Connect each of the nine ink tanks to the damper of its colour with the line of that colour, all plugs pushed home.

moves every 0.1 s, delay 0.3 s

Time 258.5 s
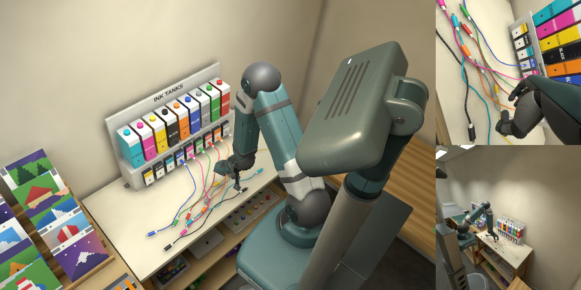C547 R513779467531592524415516551014t518527607i517567607m507543574e526637435

R519515496501514507500
R516515496501511505500
R512514497501508504500
R507512498501505502500
R504510499
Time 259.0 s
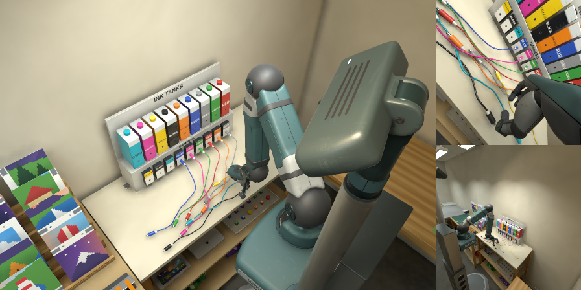C547 R523786464523596517432504573014t518527607i517567607m507543574e530645444

R502506500500501500500
hold
hold
hold
R500507500
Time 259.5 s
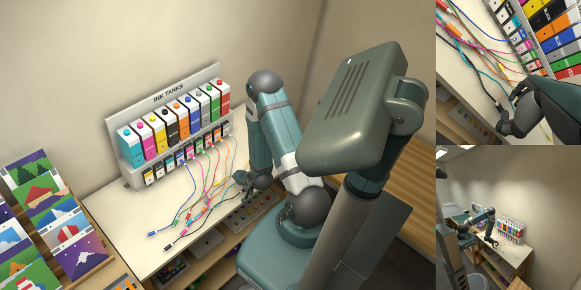C547 R526792463520597516438500578014t518527607i517567607m507543574e531653449

R500514500
R500515500
R500512499
R500509499
R499507500
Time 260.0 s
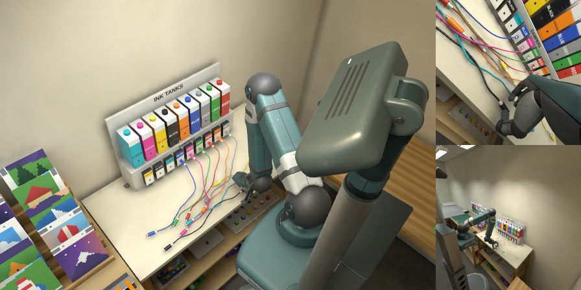C547 R526795463520597516438500578014t518527607i517567607m507543574e531656451

hold
R500502500500500500500
hold
Ri499501502
Rt500505500i500496501
hold
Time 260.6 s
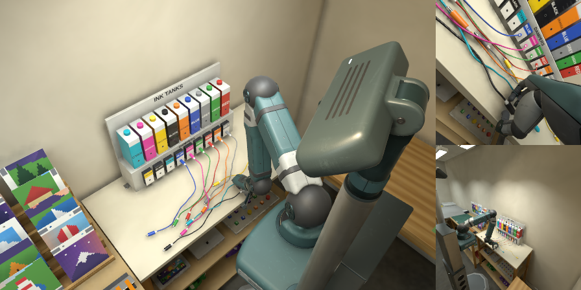C547 R526799463520597516438500578014t517526606i518566607m507543574e530661453

Ri500496501
Ri500496501
Rt500502500i500496501
Ri500496501
Rt500503500i500496501
Rt501503500i501496501
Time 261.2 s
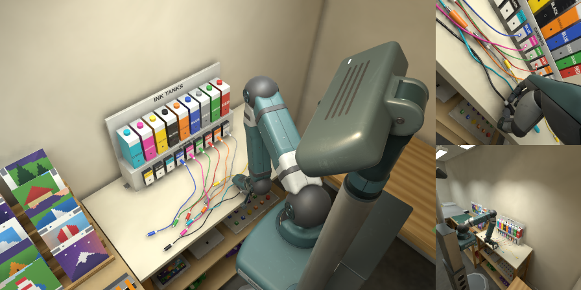C547 R526799463520597516438499578007t517531606i518562607m507543574e530661453

Rt501503500i501496501
Rt501500499i500499500
Rt500503498i500497498m500500498
Rt501506496i501494496m500500497
Rt501507497m500500497
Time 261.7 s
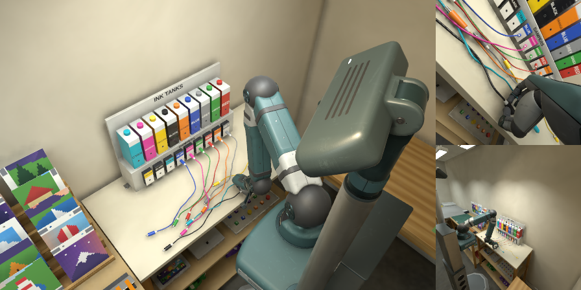C547 R526798463520597516438499578003t517534607i519559607m507543574e530661453

R501502499t501507497i501493498m500500497
Rm500500497
Rm500500497
Rm500500497
Ri501493497m500500497
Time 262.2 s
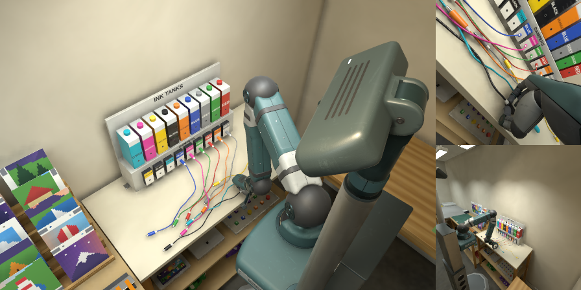C547 R526799463520597516438499578001t518535605i519558606m507543570e530661453

hold
Rm500500497
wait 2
Rm500501498
R501500499
R501497499
R501493499t500506498i501494498m500501499
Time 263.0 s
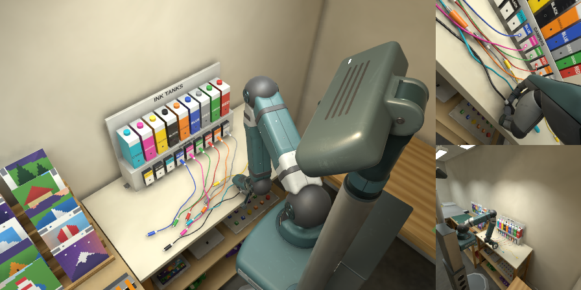C547 R526799463520597516438499578001t518535605i519558606m507544564e530661453

R501490500t500503499i501496499
R501493500t500502499i501497499
Rm500500501
hold
hold
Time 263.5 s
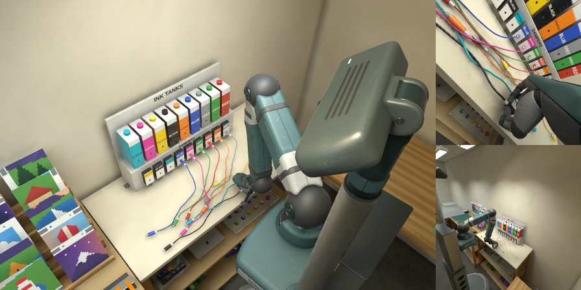C547 R526796463520597516438500578002t517535606i519558607m507545562e530658452

R498497503t500504498i500495497
R497493506t501505498
R496490509i501494497
R495489512500499500500m500500499
R494489515
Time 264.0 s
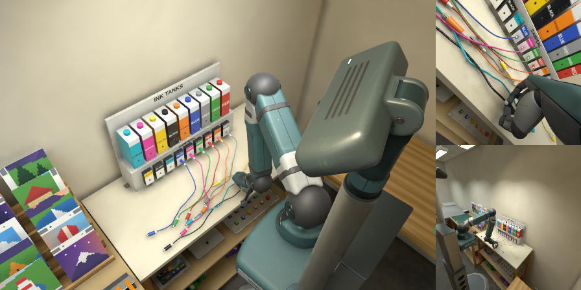C547 R526795464520597516438500578002t517534606i519558607m507545563e531657451

R493489519500500500500
R493491523
R492493526
R494495526500501500500
R498496525500502500500
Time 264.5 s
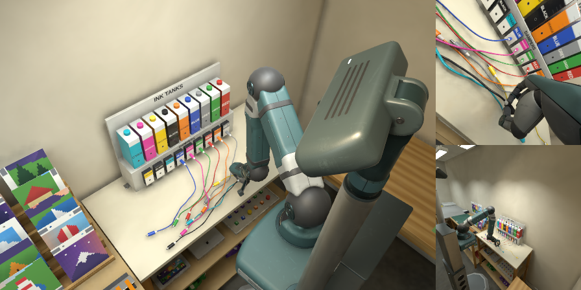C547 R523789472520597516438500578002t517534606i519557607m507545562e532649447

R506497521500503500500
R513499518501505500500
R518500518501506500500
R521500518500506500500
R524500520500507500500
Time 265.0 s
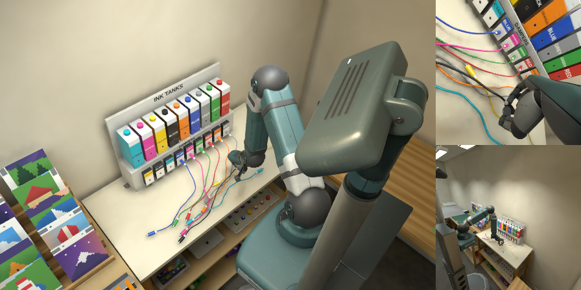C547 R523787485521597515441500580002t517534606i519557607m507545562e534647447

R525500521500507500500
R523500520500506500500
R520499517500505500500
R516499512500504500500
R511500508501503500500
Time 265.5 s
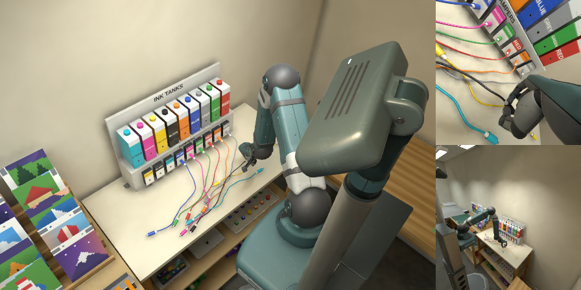C547 R535787496522597513451500587002t517534606i519557607m507545562e542648450

R506500504
hold
R501500500
hold
R501500501
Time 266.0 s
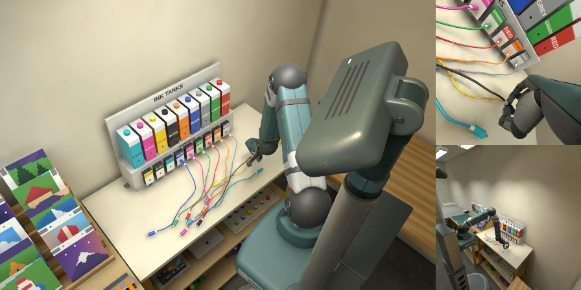C547 R541787500523597512456500590002t517534606i519557607m507545562e547649451

R506499505499501499500
R512499510499502499500
R518498516499502498500
R523498519499503498500
R527498523499503498500
R530498526499503497500t501507497i501494497
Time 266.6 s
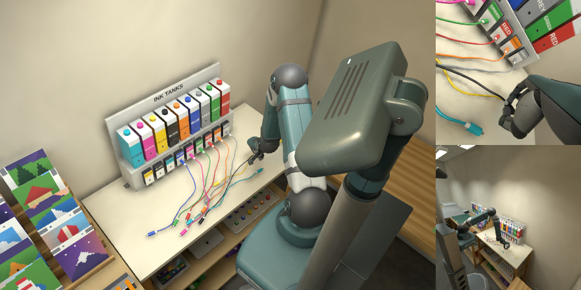C547 R543786503524596511457501590002t517534606i519557607m507545562e549649451

R530499526499502497500t501506498
R529499526499501497500t501507497i501493497
R524500527499500496500t501509497i501492496
R519501528498499496500t501510496i501491495
R511503533498497496500t502511495i502490494
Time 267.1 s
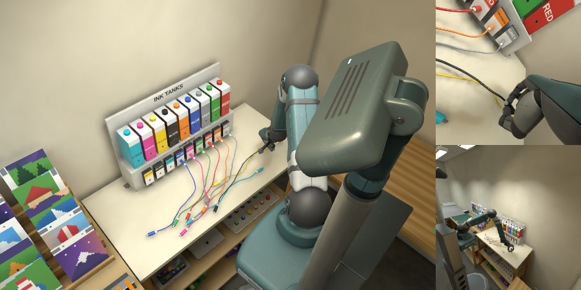C547 R558786515529595507462505592002t517535606i519557607m507545562e557651453

R504504536499496497500t502512494i503488493
R499506532499496497500
R497508527499496498500
R496511521500496498500
R496515515500497498500t501511495i502490494
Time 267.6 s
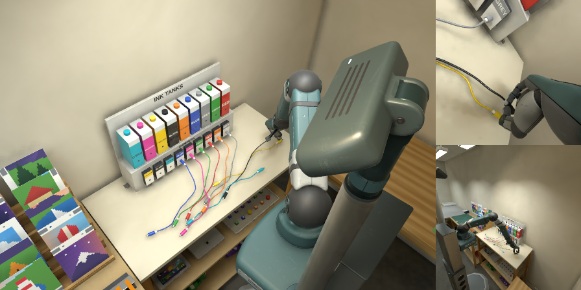C547 R567787532535594505459510591001t517535606i519557607m507545562e561659457

R497516510500498499500t501509496i502491495
R497515507t501505498i501494497
R497511504
R498507501
R499503500
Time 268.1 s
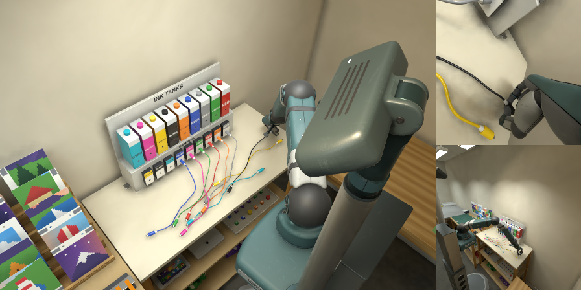C547 R565793543538592506454514588001t517535606i519557607m507545562e560671461

hold
R500500500
hold
Rt501504498i501496498
Rt500501499i500498499
Rt500499500i500501500
Rt500497501i500503500
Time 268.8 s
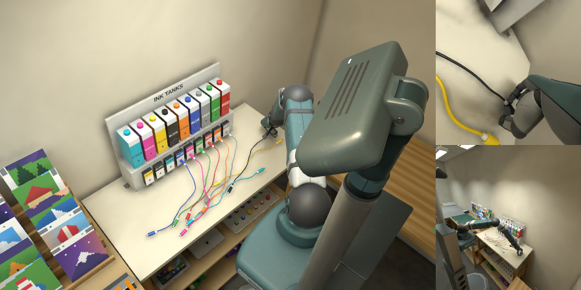C547 R565797544538592506454513588002t518534606i519557607m507545562e559675462

Rt500495501i500505500
Rt500491501i499509500m500499505
R500499500t500495499m500498507
R500493498500499500500i499504500m500498508
R499486496m500500506
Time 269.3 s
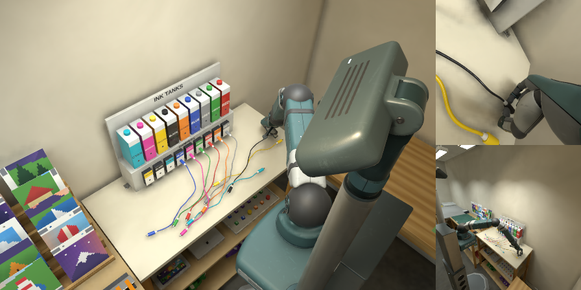C547 R565797544538592506454513588005t518532607i518559607m507545562e559675462

R497479489501499500500m500500505
R494474481502499500500
R491472472502498499500
R489474464503497499500
R487479459503497499500
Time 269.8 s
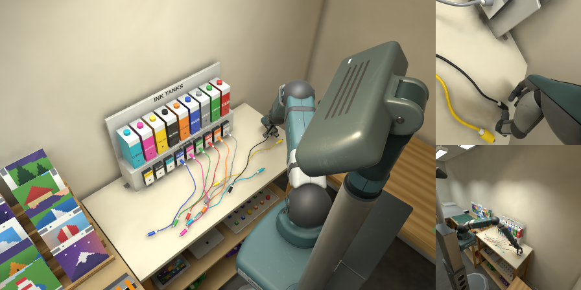C547 R564791541538592507453513587014t518526606i517567608m507543572e559668460

R486485456503496499500
R486491455504496499500
R486496454504496499500
R486503454503496499500
R486509455503495499500
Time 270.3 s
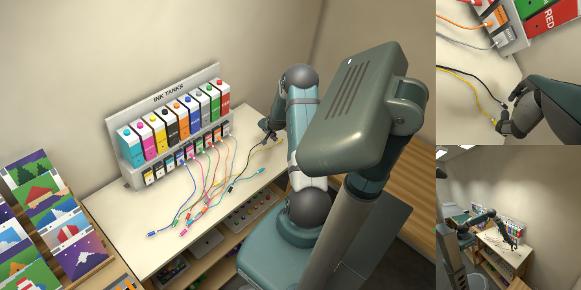C547 R557779522538591515448508585014t518526606i517567608m507543574e556649451

R486515458503495500500
R488521463503496500500
R491523473502497500500
R494521483501498500500
R497516492
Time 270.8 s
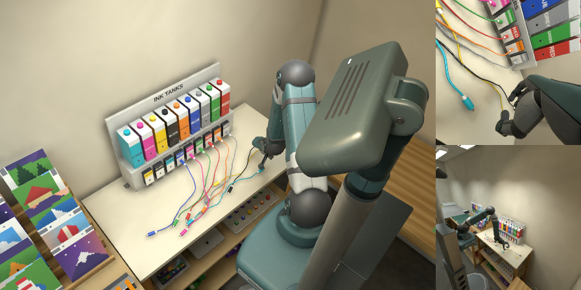C547 R550781498538589525441502581014t518526606i517567608m507543574e551645449

R499511497500499500500
R499506499
R500502499500500500500
R500500500
hold
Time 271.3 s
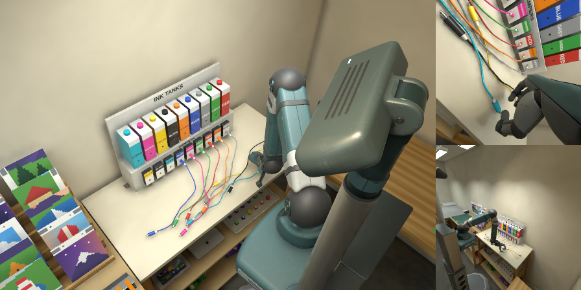C547 R547791489537588529438500578014t518526606i517567608m507543574e548654454

R500501500
R499507500
R499512500
R499514500
R500513500
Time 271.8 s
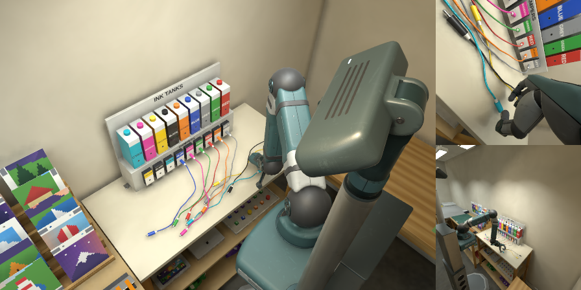C547 R547792489537588529438500578014t518526606i517567608m507543574e548655454

R500510500
R500506500
hold
R500503499
Ri500501501
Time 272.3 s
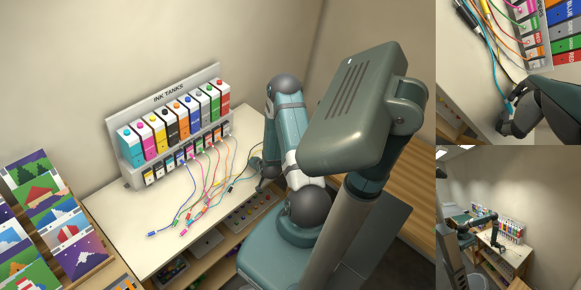C547 R547798489537588529438500578014t518526606i517566607m507543574e547662457

Rt500501501
Rt500505501i500496501
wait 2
Ri501496501
Rt501502500i501496501
Ri500496501
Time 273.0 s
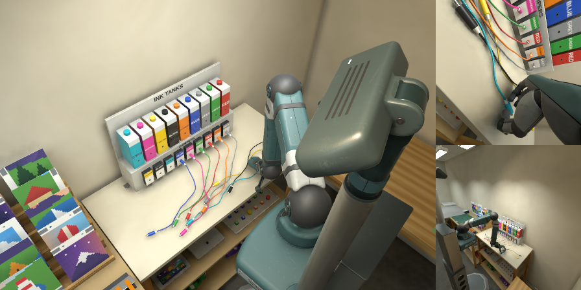C547 R546798489537588529438500578009t517530606i518565607m507543574e547662457

Rt500497500i500496501
Rt500496500i500496501
Ri500496501
Rt501500500i500500501
Rt501506498i501497498m500500499
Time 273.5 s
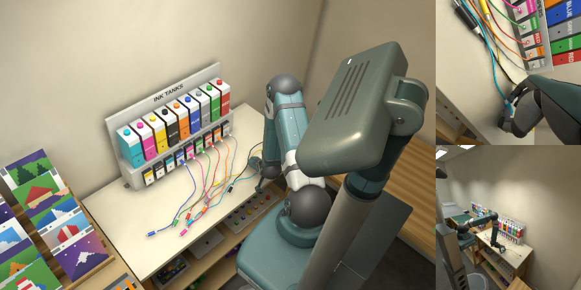C547 R546798490537588529438500578006t517531606i518561607m507543574e547662457

Rt501511496i501493496m500500497
Rt502513495i502489495
Rm500500497
Rt501510496i502490496m500500497
Rt501511495i502489495m500500497
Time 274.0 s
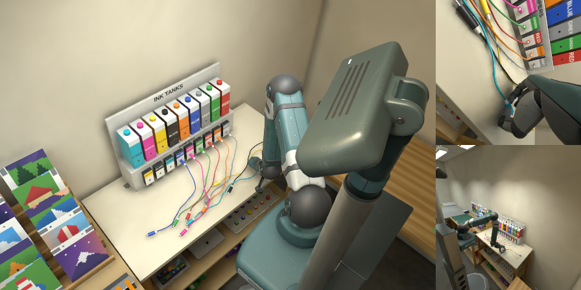C547 R546798489537588529438500578002t517534605i519558605m507543572e547662457

Rm500500497
Rm500500497
hold
Rm500500497
hold
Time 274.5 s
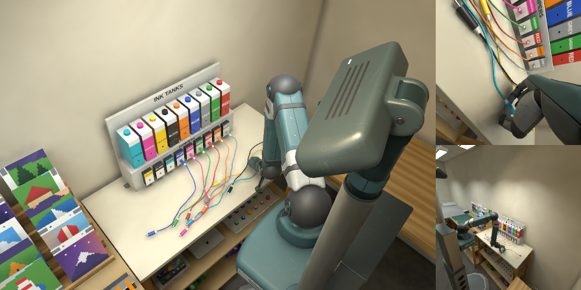C547 R546798489537588529438500578000t518535605i519558606m507543567e547662457

hold
Rm500501498
R501500500
R501497500
R501493500
R501490499t501506497i502492496m500501500
R500486499t500502499i501495498
R500484500
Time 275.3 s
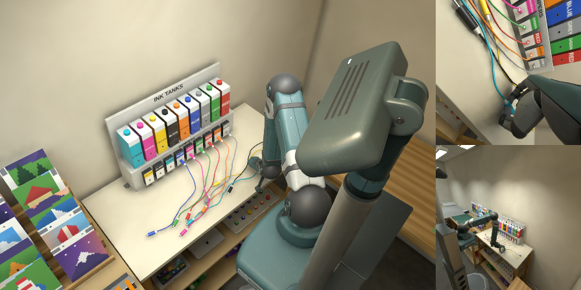C547 R546798489537588529438500578001t518535605i519557607m507544563e547661457

R500485501t500503499
R500489500
R500494500
hold
hold
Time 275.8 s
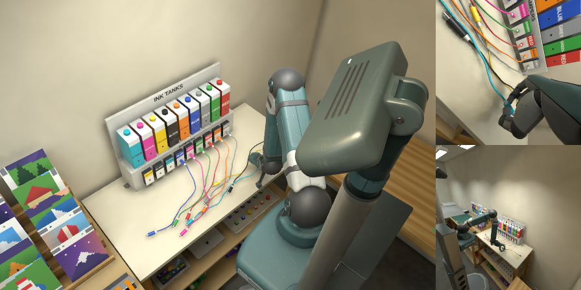C547 R546790489537588529438500578002t518534606i519557607m507545563e548654454

hold
R504499503500501500500
R508497507500502500500
R512496510500503500500
R515495512500504500500
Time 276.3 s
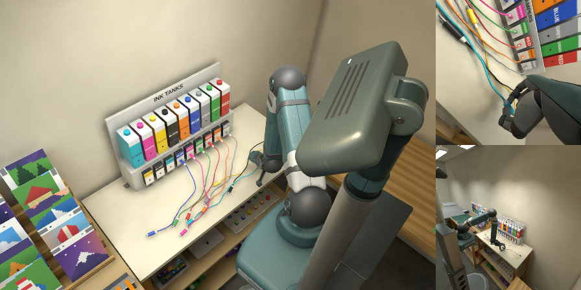C547 R546789489537588529438500578002t518534606i519557607m507545563e548652453

R517494515500504500500
R519494516500505500500
R520494517500505500500
R520494517500505500500
R520493517501505500500
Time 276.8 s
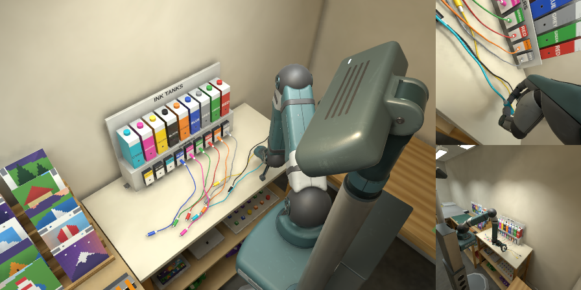C547 R553787495539588527443500582002t518534606i519557607m507545563e553650452

R520493517501504500500
R520494517500504499500
R520494517500504500500
R518494515500504500500
R516494513500503500500
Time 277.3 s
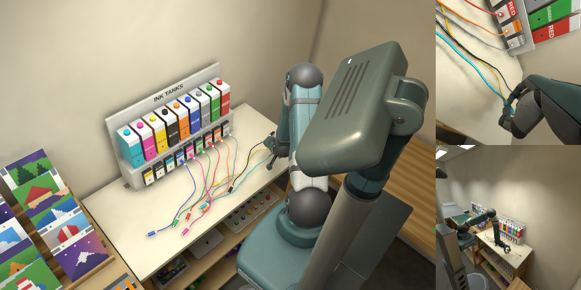C547 R564783504541588524450500587002t518534606i519557607m507545563e559649451

R512496510500502500500
R509497507500502500500
R505498504
hold
hold
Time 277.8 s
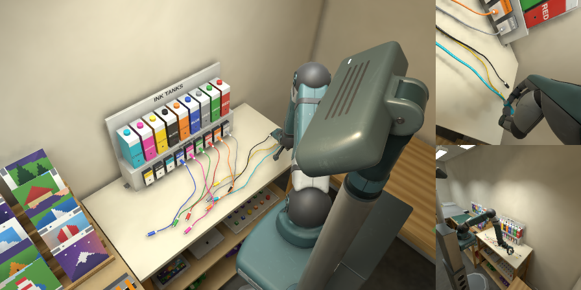C547 R573780512542588521456500590002t518534606i519557607m507545563e564648451

hold
R503499501500501500500
R507498504
R511496506500502500500i501494497
R513496508500503500500
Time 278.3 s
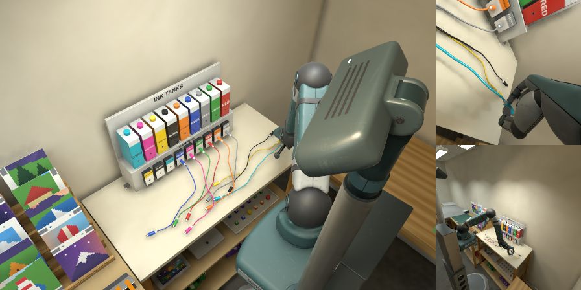C547 R574780513542588520457500590002t518534606i519557607m507545563e564648450

R515494510500503500500
R517494510500503500500
R518494510500503500500
R518494511500503500500
R517493511500503500500
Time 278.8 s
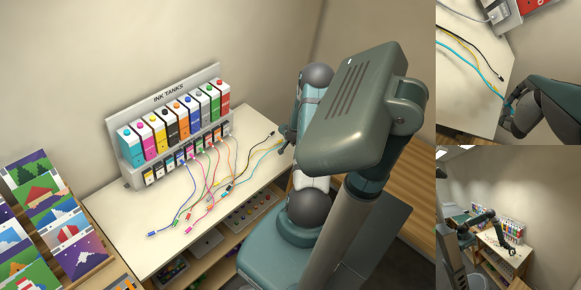C547 R580778516543588518460500592002t518534606i519557607m507545563e567647450

R517493510500503500500
R516494510
R514495508501502500500
R511496506501502500500
R508497504500501500500
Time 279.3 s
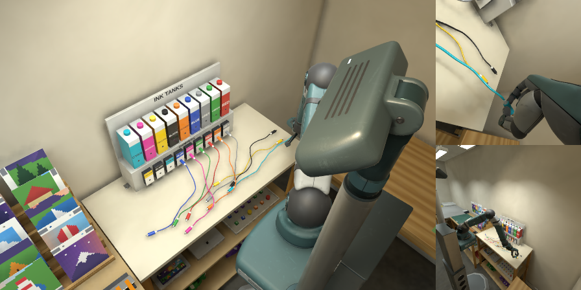C547 R590774522544588516466500594002t518534606i519557607m507545563e571647449

R504499503
hold
R500500500
hold
hold
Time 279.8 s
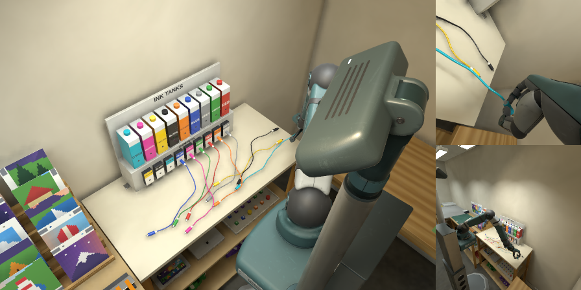C547 R595773525545588515468500595002t518534606i519557607m507545563e573648449

hold
R499491498499501501500
R497482496499502502500
R494475494498502503500
R492472493497503504500
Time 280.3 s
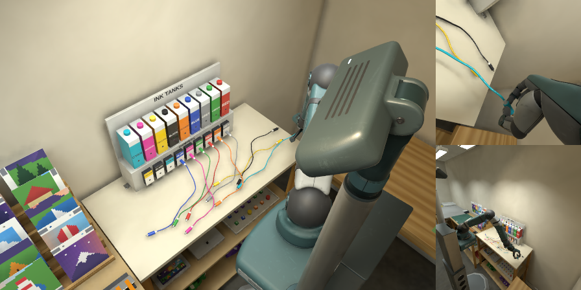C547 R595773525545588515468500595002t518534606i519557607m507545563e573648449

R489468491497503505500i501494496
R486464489496503505500t500503499
R483463486496502505500
R481464484496502505500t500505498i502493495
R479466483496502505500t500507497i502492495
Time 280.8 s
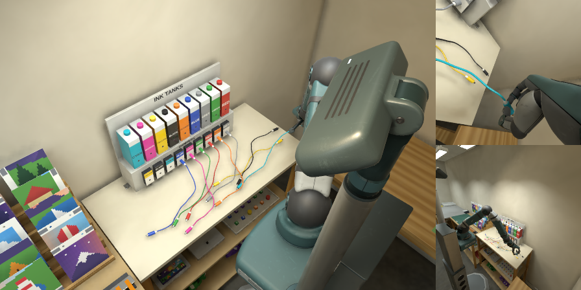C547 R591759521539591510472502596002t518534606i519557607m507545563e570636441

R477468482496501505500t500508496i502491494
R475470480496500504500t501509495i502490493
R473472479496500504500t501511495i501489493
R472473478496500504500
R472474478496499504500t502511496i497489494
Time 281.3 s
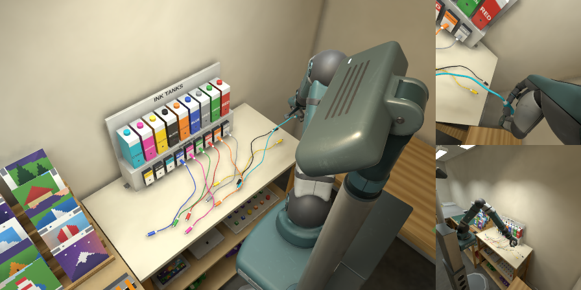C547 R580740512531595502475506597002t517534606i520557607m507545563e564622426

R471476478496499503500
R470477477496498503500
R469477477497497503500t504511495i503487491
R469478476497496502500
R470478474497495502500
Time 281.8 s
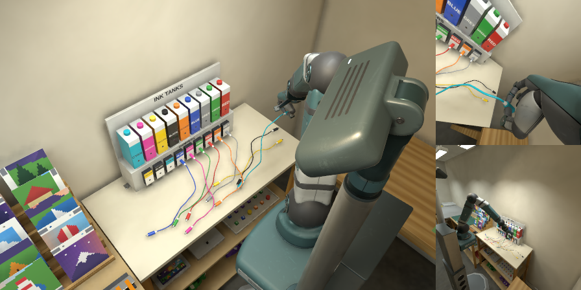C547 R566727501525597497474510596000t515535606i522556607m507545563e558613409

R472478473498495501500
R477480473499495501500
R482483475499496501500
R486486479499497501500
R489489482499497500500
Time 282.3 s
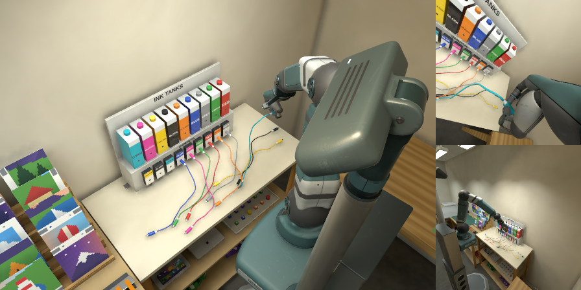C547 R549713486522597494466514593001t518535606i519556608m507545563e556608391

R492492486499498500500t501510496i502489493
R494494490499499500500t501506498i502492495
Rt501504499i501493496
R498499499
R499500500500500500500
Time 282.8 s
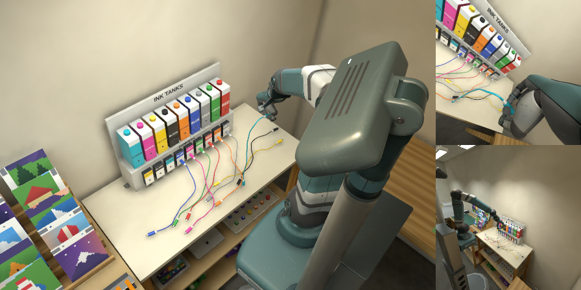C547 R543706475522597494460514591001t518535606i519556608m507545563e557607377

hold
hold
R500500500
R499499499t501507497i501493495
R491495495499497500500t501512494i502489492m500500501
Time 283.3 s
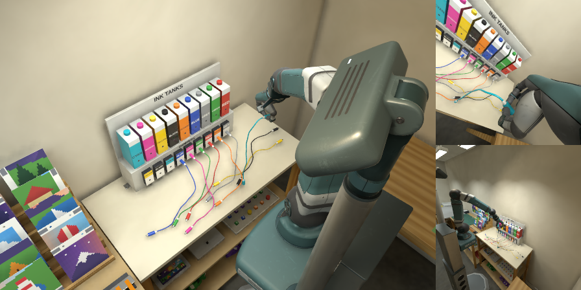C547 R542705474521598494460514590003t518533607i519556607m507545563e557608375

R483490490498495500500t501513494i502488492
R479487487497494500500t501514494i503487492
R478487487497494500500t501513494m500500499
R475490486498493500500t501516492i503485490
R472493484499492501500t502518490i504483487
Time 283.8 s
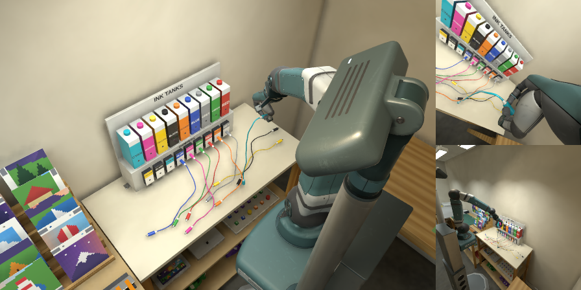C547 R538703471522597493456516588002t518534607i519556607m507545563e557608373

R465495480500490501500t502515492i504485489
R458496477501488502500t502518490i504482487
R454499475501487503500t502520488i505480485
R452500474501486503500t502522486i505479483
R451500474501485503500t503525484i506477480
